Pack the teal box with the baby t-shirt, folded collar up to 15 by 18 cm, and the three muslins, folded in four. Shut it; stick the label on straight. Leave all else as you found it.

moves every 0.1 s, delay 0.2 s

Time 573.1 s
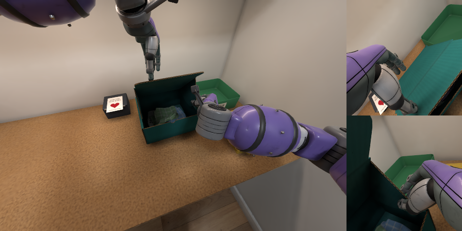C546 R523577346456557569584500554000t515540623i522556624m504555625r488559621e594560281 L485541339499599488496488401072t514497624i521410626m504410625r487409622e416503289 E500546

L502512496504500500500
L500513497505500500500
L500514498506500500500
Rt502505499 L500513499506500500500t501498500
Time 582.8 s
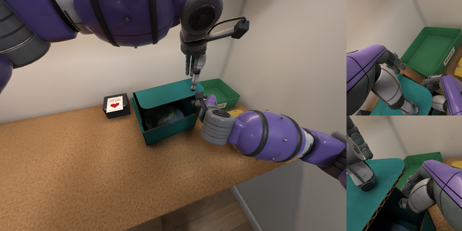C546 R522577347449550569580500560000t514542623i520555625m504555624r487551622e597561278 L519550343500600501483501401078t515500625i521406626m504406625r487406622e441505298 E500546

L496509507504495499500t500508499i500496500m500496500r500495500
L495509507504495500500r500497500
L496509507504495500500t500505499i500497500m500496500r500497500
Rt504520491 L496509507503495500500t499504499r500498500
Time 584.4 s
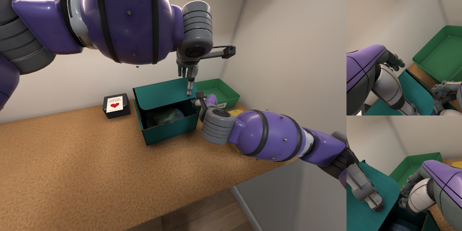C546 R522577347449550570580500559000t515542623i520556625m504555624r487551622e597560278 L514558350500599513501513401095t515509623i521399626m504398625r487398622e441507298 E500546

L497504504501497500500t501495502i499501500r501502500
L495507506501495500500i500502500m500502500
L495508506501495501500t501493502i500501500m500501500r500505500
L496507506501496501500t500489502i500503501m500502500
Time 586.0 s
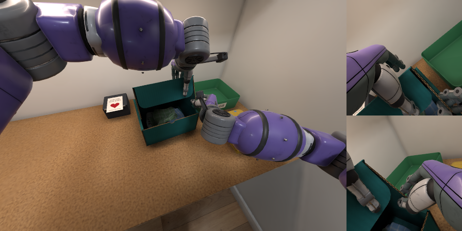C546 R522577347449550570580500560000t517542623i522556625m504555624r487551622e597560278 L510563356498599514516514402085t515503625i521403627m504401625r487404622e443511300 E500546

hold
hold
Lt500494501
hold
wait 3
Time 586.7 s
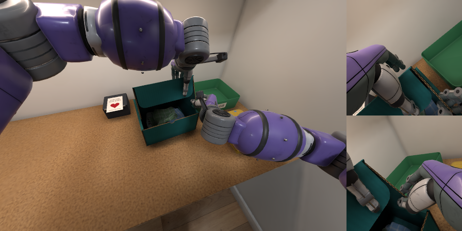C546 R522577347449550570580500560000t517542623i523556625m504555624r487551622e597560278 L510563356498599514516514402084t515502625i521404627m504401625r487404622e443511300 E500546

Rt501518492m500496499
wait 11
Rt500518492i497484493
hold
hold
Lt501494500m500501500
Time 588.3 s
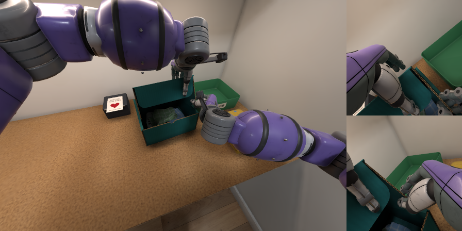C546 R522577347449550570580500560000t516542623i521556625m504555624r487551622e597560278 L510563356498599514516514402084t515501625i521404627m504401625r487404622e443511300 E500546

Lt501493500i500501500
Lt501491501i500502500m500502500r500501500
Lt501490501i500504500m500503500r500502500
Lt501489501i500504500m500503500
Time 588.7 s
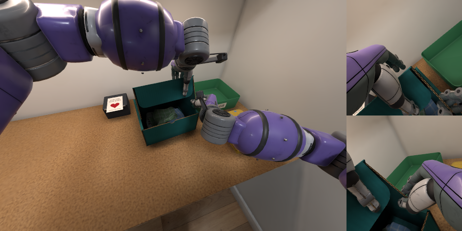C546 R522577347449550570580500560000t516542623i520556625m504555624r487551622e597560278 L510563356498599514516514402082t515500625i521405627m504402625r487404622e443511300 E500546

Lt501488500i500503500m500503500r500502500
Lt501487500i500503500m500503500r500502500
Lt501487500i500504500m500503500r500502500
Lt501487499i500506500m500504500r500503500
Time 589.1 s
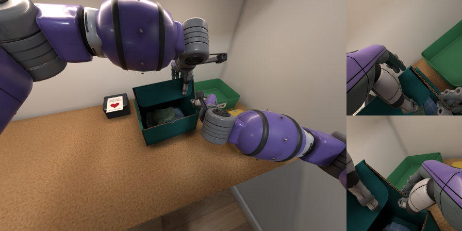C546 R522577347449550570580500560000t516542623i520556625m504555624r487551622e597560278 L510563356498599514516514402072t515494625i521409627m504406625r487406622e443511300 E500546

Lt501486499i500506500m500505500r500504500
Lt501485498i500507499m500506500r500505500
Lt500511499i500494499m500499500r500499500
Lt500516499i500492499m500498500r500498500
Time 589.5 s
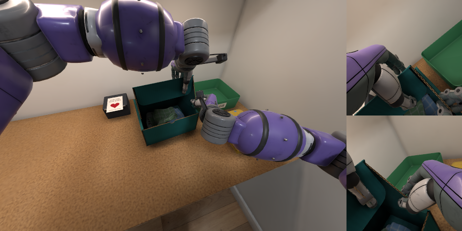C546 R522577347449550570580500560000t516542623i520556625m504555624r487551622e597560278 L509563356498599514516514402057t515486625i521416627m504411625r487410622e443511300 E500546

Lt499517499i500492499
Lt499508499i500498500
hold
Lt498499500i500501500
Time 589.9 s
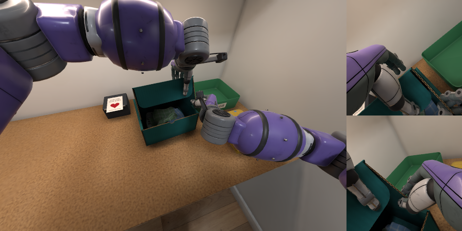C546 R522577347449550569580500560000t516542623i520556625m504555624r487551622e597560278 L509563356498599514517514402078t516503624i521409625m504410625r487409622e443511300 E500546

Lt498497500
Lt498495500
Rt500518492i500484493 L500500500t498494500
L502498498t498493500
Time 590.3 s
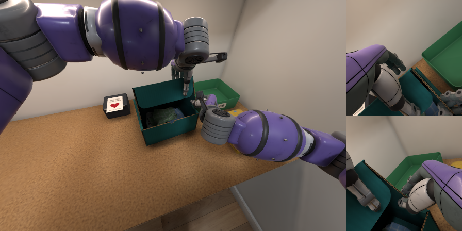C546 R522577347449550569580500560000t516542623i520556625m504555624r487551622e597560278 L509563356498599514517514402078t516504624i521410626m504410625r487409622e443511300 E500546

L504496496t498494500
L504495494t498494500
L503496493
L503496494
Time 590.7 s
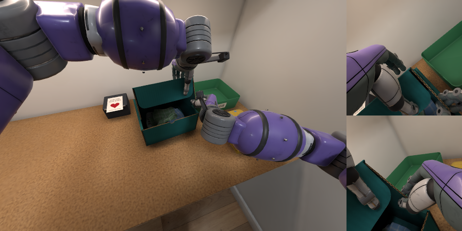C546 R522577347449550570580500560000t515542623i520556625m504555624r487551622e597560278 L510562355498599514517514402073t514498624i521410625m504410625r487409622e444510300 E500546

L503496494501500500500t500496501
L502495495502500501500
L502496495502500501500
hold
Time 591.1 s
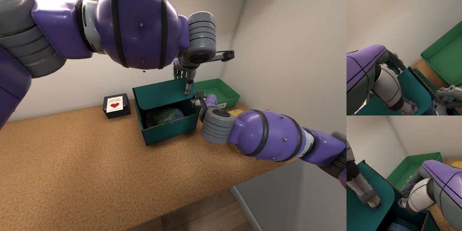C546 R522577347449550570580500560000t515542623i520556625m504555624r487551622e597560278 L512560352498599515517515403071t514497624i521410625m504410625r487409622e444509299 E500546

L501499499
Lt501498500
hold
Lt501499500i500502500m500501500r500502500
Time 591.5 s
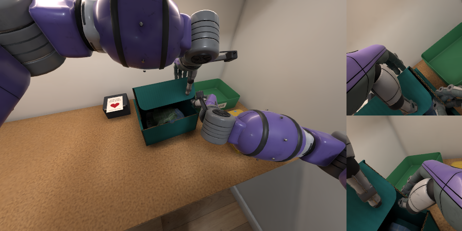C546 R522577347449550570580500560000t515542623i520556625m504555624r487551622e597560278 L512559351497599516517517403071t514496624i521410625m504410625r487409622e444508299 E500546

L499501502498500499500t501495500r500506500
L499502503496500499500t501492500i500503500m500502500
L498502504495500499500t501491500i500503500m500503500r500504500e501499500
L499502504495500499500t500499500i500499500m500501500r500497500
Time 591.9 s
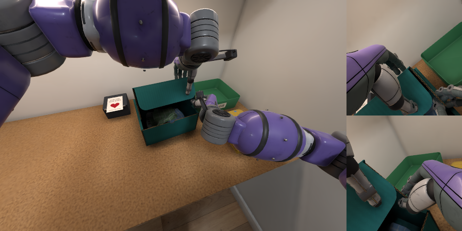C546 R522577347449550570580500560000t515542623i520556625m504555624r487551622e597560278 L512559351498599514517515402069t515496624i521412625m504411625r487413622e444509299 E500546

L499502504495500499500t500501500
L499502503495500499500i500498500m500499500
L499502502
hold
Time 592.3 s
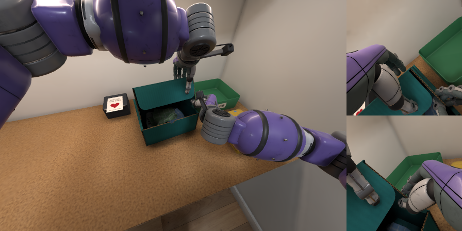C546 R522577347449550569580500560000t515542623i520556625m504555624r487551622e597560278 L511560352499600507517507402068t515496624i521412625m504412625r487412622e444509299 E500546

hold
Rt499513495i500487495m500497499
Rt500505498i500496498m500499499
Rt500499500i500501500m500501500r500501500 Lt499497501
Rt500499500i500501500m500502500r500502500
Rt500499500i500502500m500502500r500503500
Rt500498500i500502500m500502500r500503500 Lt499496500
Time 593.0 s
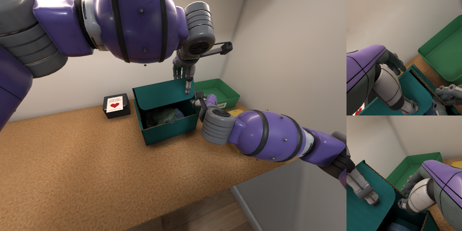C546 R522577347449550569580500560001t515540623i520557625m504556624r487552622e597560278 L511560353499600505517505402070t515496625i521412625m504412625r487411622e444509299 E500546

Rt500498500i500502500m500502500r500503500
Rt500497500r500503500
Rt500496500i501502500m500503500r500507500
Rt500491501i501505500m500507501r500510500
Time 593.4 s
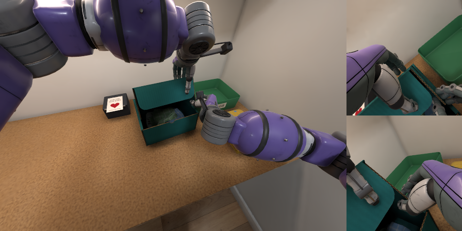C546 R522577347448550569580500560005t515538623i520560625m504558624r487555622e597560278 L511560353499600505517505402068t515494625i521411625m504412625r487411622e444509299 E500546

Ri501505500
Lt499498499
hold
Rt500499500
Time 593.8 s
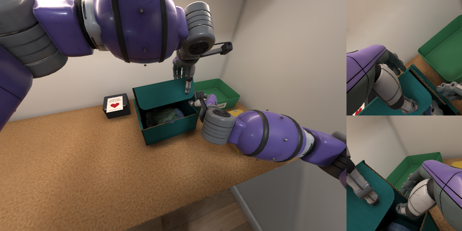C546 R522577347448550569580500560019t515530624i521564625m504565625r487565622e597560278 L511560353499600505517505402068t515494625i521411625m504412625r487411622e444509299 E500546

R501500498 Lt499498500
R507500490 Li500501500
R515499481
R525498477e526491478
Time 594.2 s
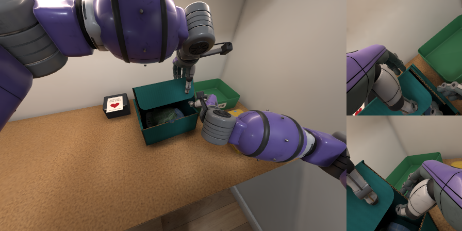C546 R522577346448550569580500560021t515529624i521565625m504565625r487566622e597560278 L511560353499600505517505402068t515495624i521411625m504412625r487411622e444509299 E500546

R532497477e532486471
R540495485e536479465 Lt499498501
R545493494500499500500e536474459
R545492500500494500500e535468453
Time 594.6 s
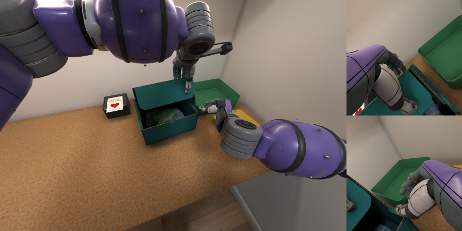C546 R534576337448550569580500560021t515529624i521565625m504565625r487566622e607557269 L511560353499600505517505402068t515495624i521411625m504412625r487411622e444509299 E500546

R541493503500489500500e530465451
R537493505500486500500
R532493505500485501500
R526494506500487500500
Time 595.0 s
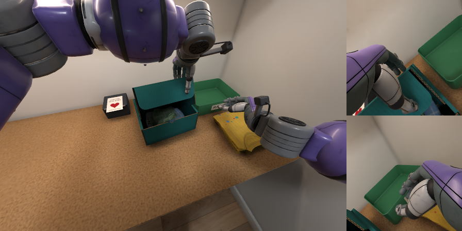C546 R551573337442550564573500568021t515529624i521565625m504565625r487566622e621544250 L511560353499600505517505402068t515495625i521412625m504412625r487411622e444509299 E500546

R516495505500491500500
R507497503500495500500
hold
hold
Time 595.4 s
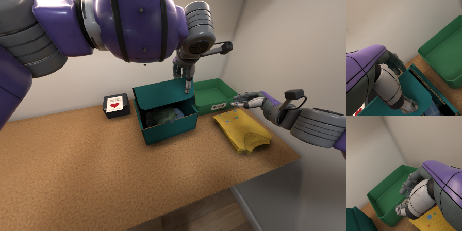C546 R561571339432550553561500579021t515529624i521565625m504565625r487566622e626536238 L511560353499600505517505402068t515495625i521412625m504412625r487411622e444509299 E500546

hold
L501503499501500501500t500497500i500502500m500501500r500504500
L501505497503500501500t500493500i500504500m500502500r500506500
L502508495506501501500
L502509494508501501500i500505500m500502500r500503500
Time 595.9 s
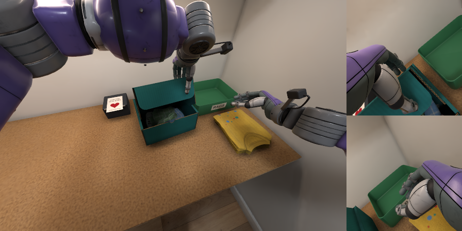C546 R561571339431550553561500579021t515529624i521565625m504565625r487566622e626535237 L511560353499600506517506402067t515495625i521412625m504412625r487412622e445509299 E500546

L502511494509500501500t500494500i500506500m500503500r500502500
L502512494508500501500r500502500
L502513495507500502500t500494500m500502500r500502500
L502513495507500502500i500505500m500502500r500502500e505502501
